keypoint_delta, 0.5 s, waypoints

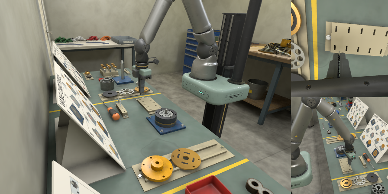R -14 372 896, 0 100 0, 57 0 -82, 2. Base. Camera 447, 1 42 91, 100 -2 0

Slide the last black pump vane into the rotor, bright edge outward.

R527488438495501484504501517
